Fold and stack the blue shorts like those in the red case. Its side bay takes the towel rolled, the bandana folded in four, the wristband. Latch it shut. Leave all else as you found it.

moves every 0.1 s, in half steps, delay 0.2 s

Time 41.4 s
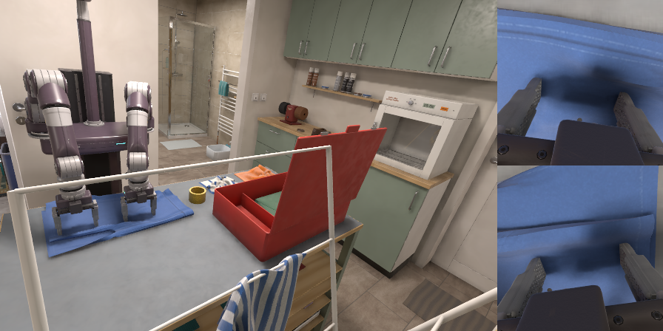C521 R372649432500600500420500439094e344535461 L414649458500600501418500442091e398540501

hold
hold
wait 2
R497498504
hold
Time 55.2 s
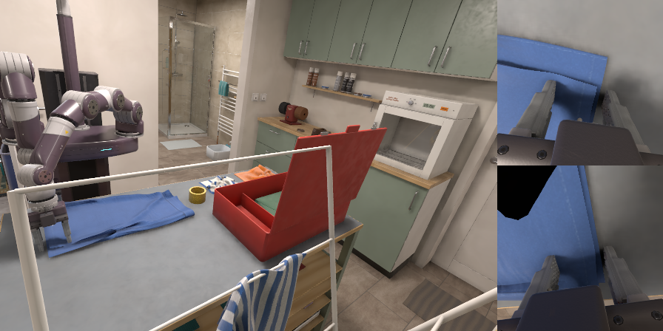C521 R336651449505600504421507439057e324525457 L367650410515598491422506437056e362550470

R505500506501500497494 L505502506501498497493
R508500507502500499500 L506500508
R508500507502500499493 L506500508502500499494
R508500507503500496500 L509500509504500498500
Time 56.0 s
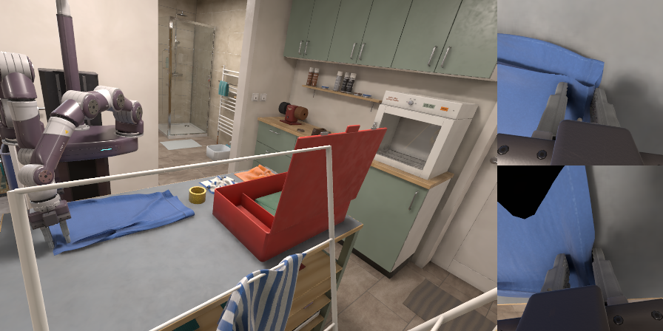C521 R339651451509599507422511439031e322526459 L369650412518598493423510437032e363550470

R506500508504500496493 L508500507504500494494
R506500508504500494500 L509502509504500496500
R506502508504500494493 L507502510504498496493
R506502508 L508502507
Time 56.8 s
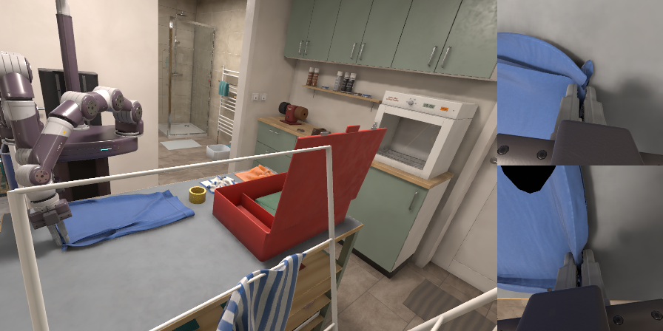C521 R341651453515598510422518439009e319527461 L371649414523597497424516437009e362551469

R502504504501500502500 L504512504
hold
hold
hold
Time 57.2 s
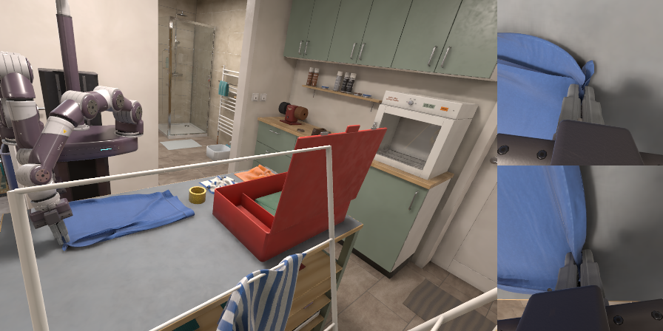C521 R341651453514598510422517440008e319527461 L371649414524597498424517437006e362550470

R503494505 L504502504
R503484505 L505492506
R504476507 L507482505
R504470507 L504474504
R504468507 L504468504
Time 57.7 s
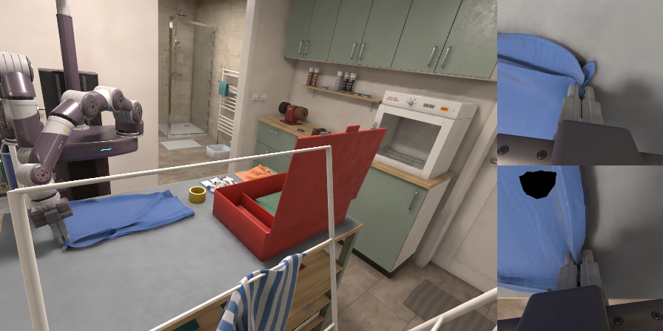C521 R341649453514598510422517440008e319526461 L372648414524597498424517437005e362549470

R504468507 L505464506
R504468509 L508464507498500501500
R507466510 L508464507
R510466511499500503500 L511464508498500501500
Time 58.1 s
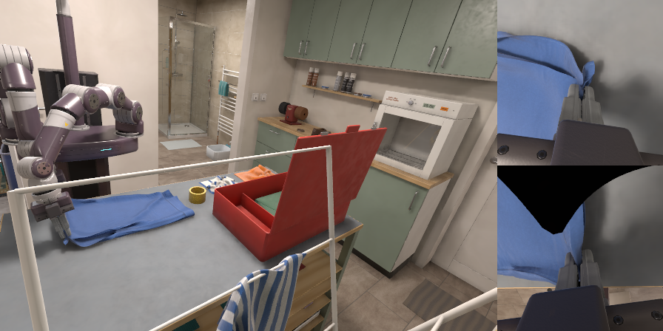C521 R342643454514598510422517440008e319520463 L373642415524597498424517437005e363544471

R511468512497500504500 L512464510497500504500
R512470514496500506500 L514466511496502504500
R512470514496500506500 L514468511496502504500
R513472513496500506500 L514472511494500505500
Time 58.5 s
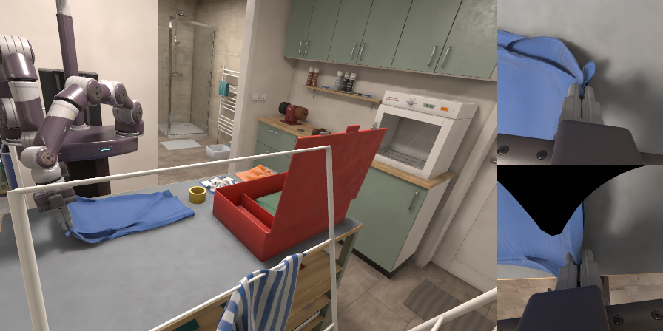C521 R344636455513599509422515439008e320513465 L375635417522597496424515437005e365537474

R513476513496500506500 L514472511495500507500
R511480512496500506500 L513476512496502506500
R510482511496500504500 L512480510496502504500
R506488508
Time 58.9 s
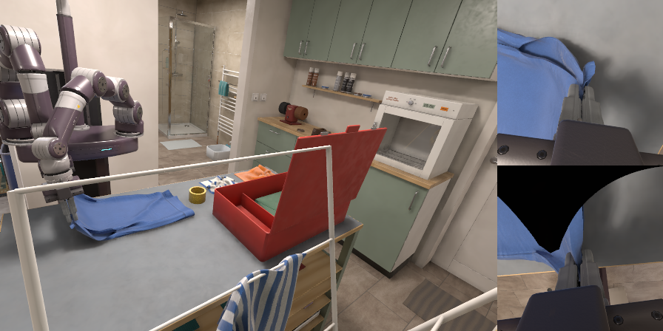C521 R347630457508600506421510439008e325506466 L377629419518598493423509437005e368530478

hold
hold
hold
hold
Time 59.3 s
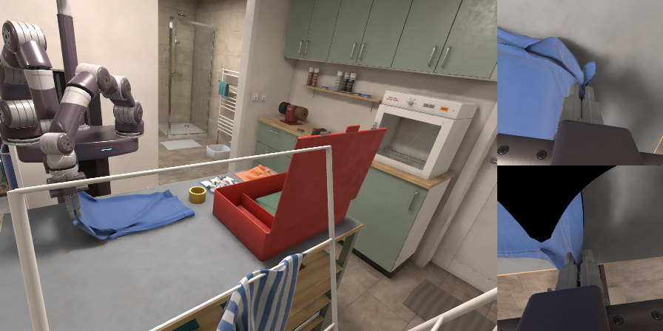C521 R349628459506600503421507439007e328503467 L379627420515598491422507437005e369527479

hold
B500505500
B500516500
B500530499
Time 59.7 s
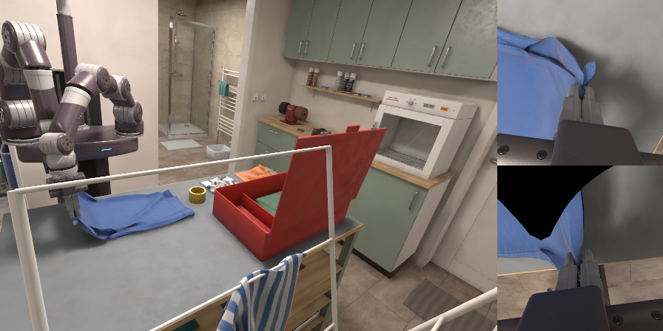C521 R349628458506600504421507439007e327503467 L379627420515598491422507437005e369527479

B500543499
B500553500
B500560500
B500563499
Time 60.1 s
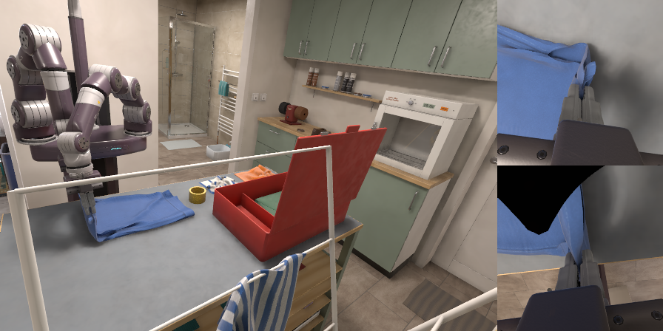C521 R359628467506600504421507439007e337503474 L390627429516598491422507437005e378527487

B500563499
B500560499
R496500502 B500554499
B500545499
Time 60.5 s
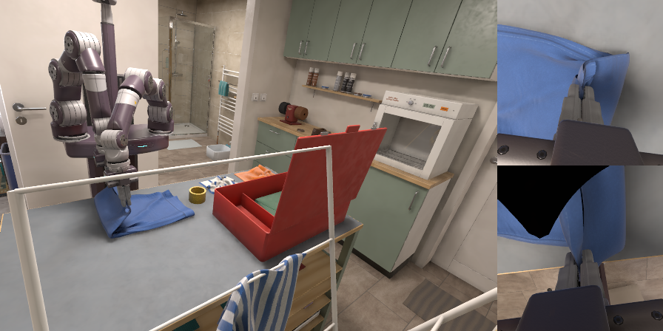C521 R381628484506600504421507439007e357503490 L411627445515598491422506438005e399527503

B500533500
B500520500
hold
L494498496
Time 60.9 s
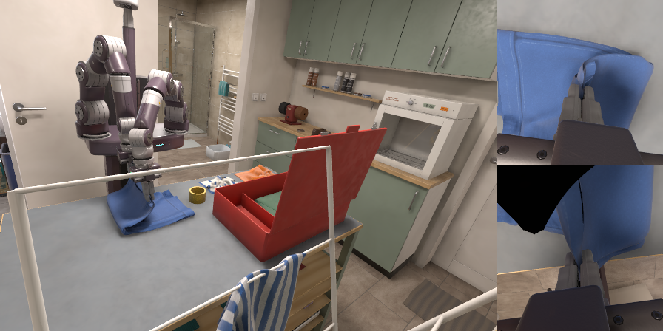C521 R395628495506600503421507439007e372504502 L425627457515598491422506438005e414527515

hold
hold
hold
L503498505
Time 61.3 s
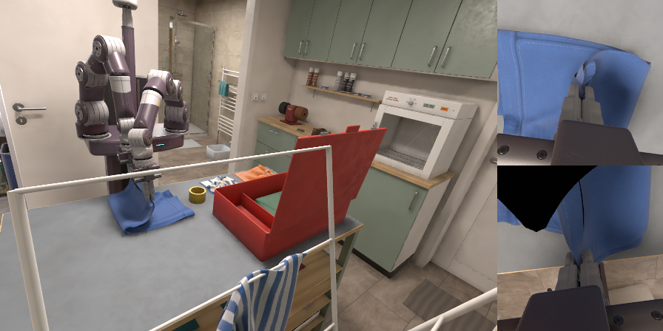C521 R394628495506600504421507439007e373504503 L424627456516598491422507438005e415527516

hold
hold
hold
hold
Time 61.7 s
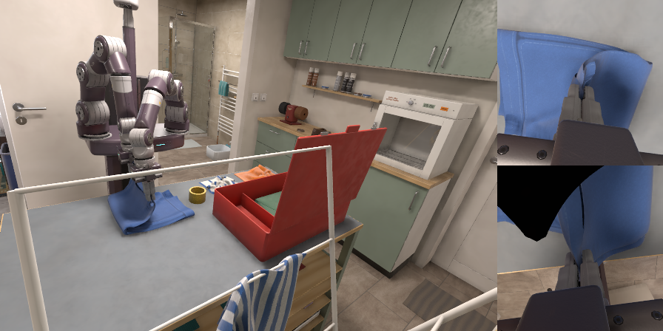C521 R395628495506600504421507439007e374504503 L425627457515598491422506438005e415527516

hold
hold
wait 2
R502502504495500507500 L504500503496500504500
R504506504489498514500e545500504 L506504504490502512500
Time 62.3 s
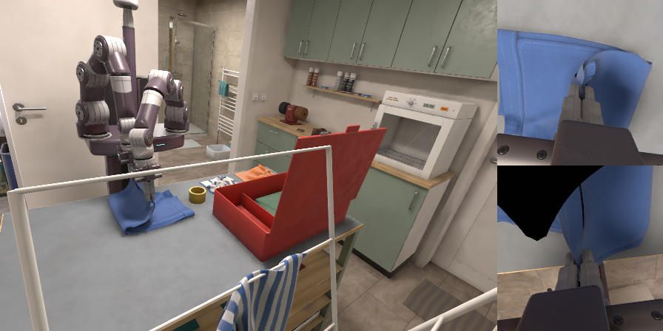C521 R394628495506600504421507439007e374504503 L425627456515598491422507438005e415527516

R509508509488498515500 L510506506488502515500
R508508507486500516500 L508506507487504518500
R505510506483500520500 L506508508483504520500
R507510505482500522500 L507508505483504520500
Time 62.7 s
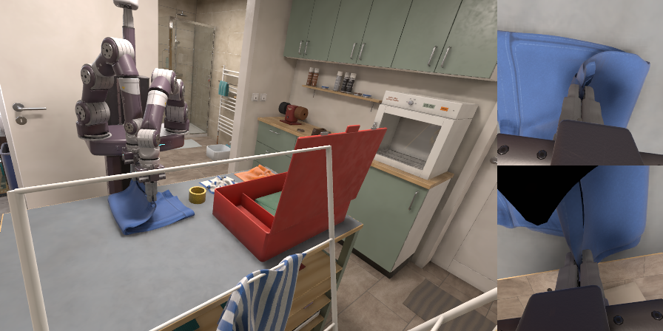C521 R396629495497600497421496439007e380504505 L426629457507599485421496438005e418526517

R507512505482502522500 L508510507483504520500
R509512504483502520500 L510512506483504520500
R508514507483500520500 L510512506483504520500
R506514508485500519500 L507512505483504520500
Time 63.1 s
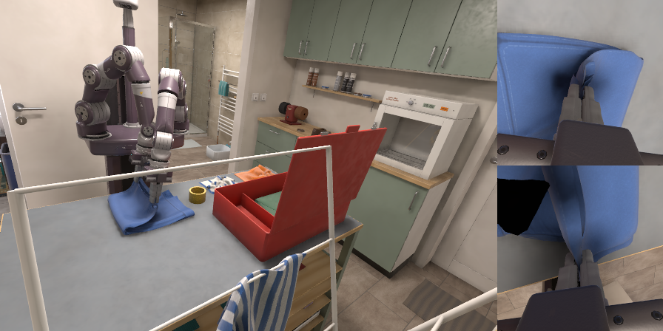C521 R397632496481597484423475441007e386509510 L428631458492596473421477443005e424525520

R505516506487500518500 L506514504485504519500
R504516504487500518500 L506514504486504516500
R504516504488500515500e542532517 L504514504486504516500
R503516505488500513500e539530516 L504514504485504514500
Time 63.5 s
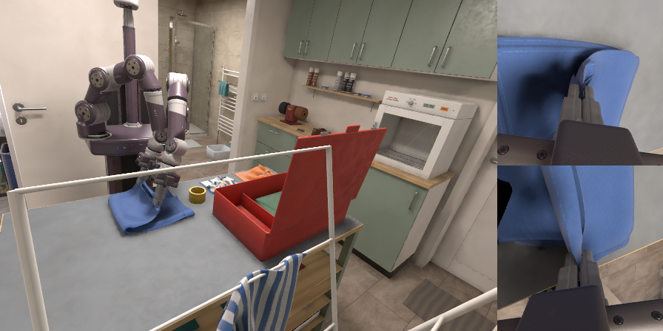C521 R399635497468591474428458445007e395516515 L430634459478591464424461448005e430528523

R498498501500500500500 L498498501500500500500
hold
hold
hold
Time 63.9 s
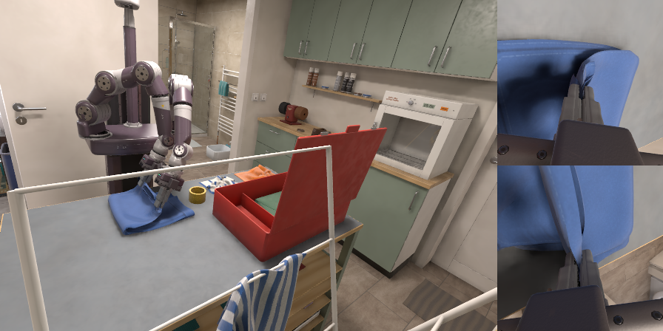C521 R400637497463588470430453446007e401520517 L431636460473588460426455450005e433532524

hold
hold
hold
R499504503503500496500 L499504503498500501500
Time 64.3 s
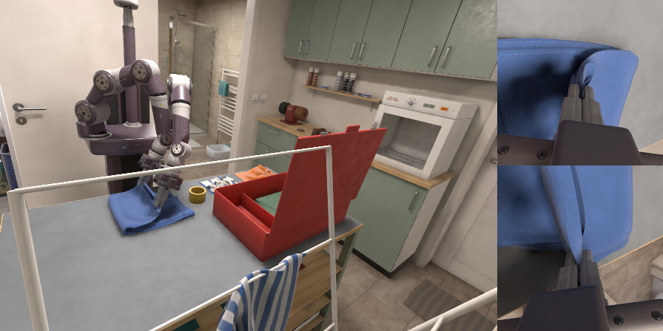C521 R400637497464588471430453446007e400519517 L430636460474588461426456450005e433531524

R499510503505500493500 L501508502496500502500
R499512503507500492500 L501510502495502503500
R502512504507500492500 L501512502496502504500
R502512504507500492500 L502512504
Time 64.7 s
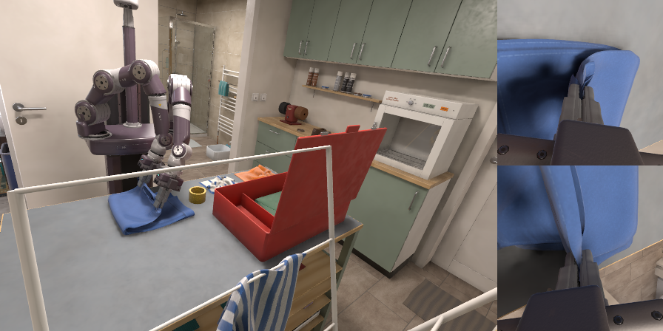C521 R400638497467590473428457445007e400519516 L430637460473587460426454451005e433532524

R499510503507500492500 L502512504496500502500
R499510503507500492500 L501510502495500503500
R500510504507500492500 L501510502496502504500
R500512504507500492500 L501512502496502504500
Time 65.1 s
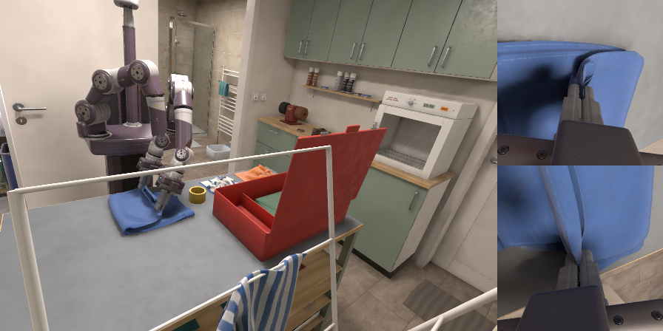C521 R400641497472593478426464443007e399520514 L431640460470586458427451453005e434535524

R499512503507500492500 L503512501495500503500
R499512503507500492500 L501510502495500503500
R499510503507500492500 L501510502
R499506503 L501506502498500501500
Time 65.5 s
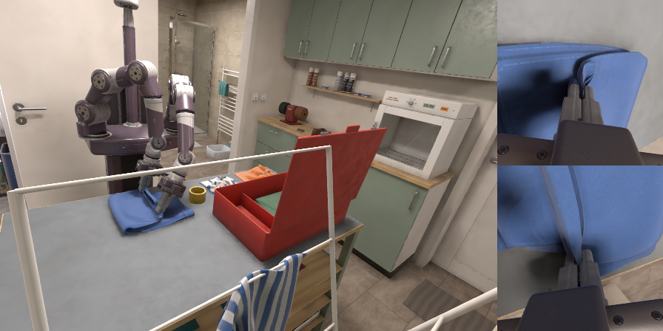C521 R401644498478596483424472441007e399520512 L432643460467583456428448455005e436539525

R499502503501500497500 L500502500498500501500
hold
hold
hold
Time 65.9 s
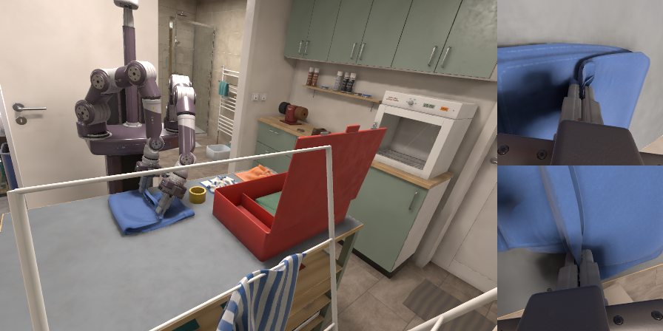C521 R401645498481597485423476441007e398521510 L432644461466583455428446456005e437541525

R499498503504500496503 L502498504504500496510
R503498505507500492513 L503498505507498492515
R505500506508500489500 L504498504508498489500
R505500506510500488510 L504498509510498488510
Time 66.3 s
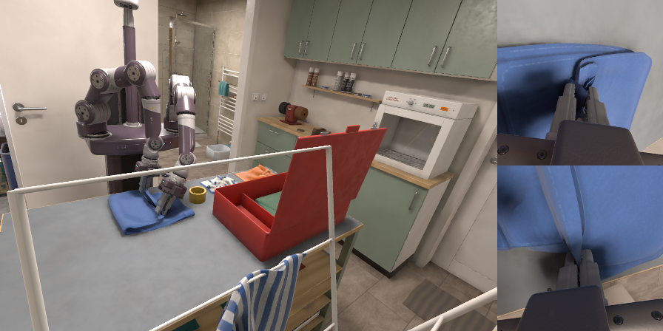C521 R401645499483598487423478440019e398521510 L432644461468584456427449455020e437540525

R505500506510500488500 L506496508510498488500
R507500505508500489506 L506498508508498489506
R505500506508500489500 L505500506508498489500
R505500506506500490507 L504500507510496488507
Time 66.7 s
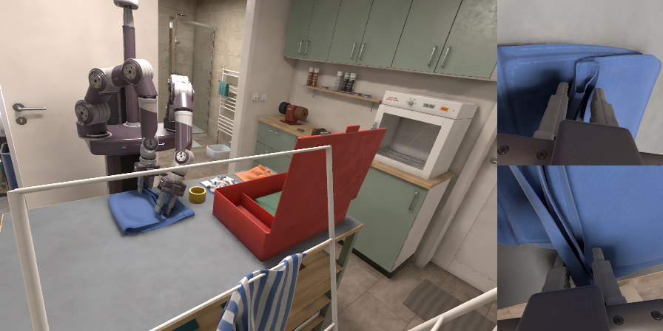C521 R403645500491599493421489439036e396519507 L434644462476589461424458450036e435537523

R505500506506500490500 L504500507510496488500
R505498506507500492507 L504500507508498489506
R504500507507500492500 L505500506508498489500
R503502505507500492506 L505502506510498488507
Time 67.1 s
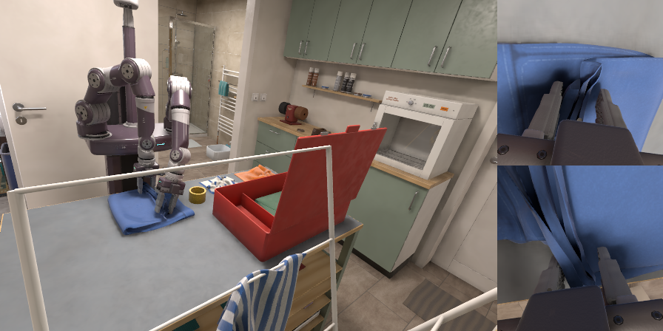C521 R404645501498600498421497439050e395519505 L435644463484593467422467446049e433534521

R504500504507500492500 L505502506510498488500
R504500507505500493500 L504500507508498489500
R503500505504500494500
hold
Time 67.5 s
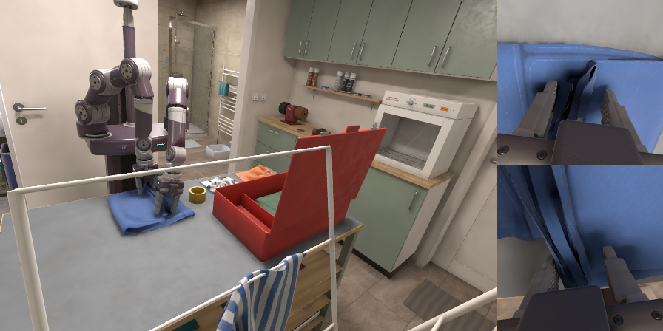C521 R405646502504600503421505439056e396519503 L436645464492596473421477443056e431532518

hold
hold
hold
R502500504497500504500 L503500505502500499500
R506500508 L506500508
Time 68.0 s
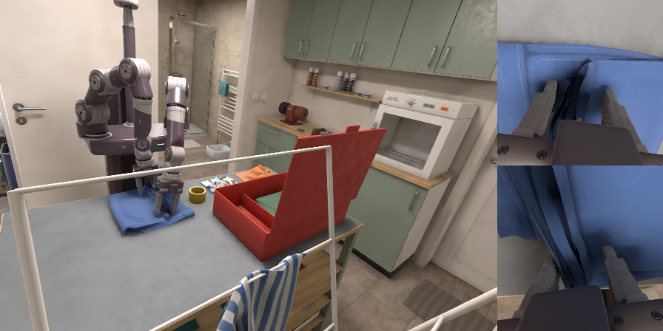C521 R406646502506600504421507439056e396519502 L437645464494596473421479443056e431531517

R510500511496500504500 L510500511
R510500511496500504500 L513500512499500498500
R511502512496500504500 L513502513
R511502512497500504500 L513502513
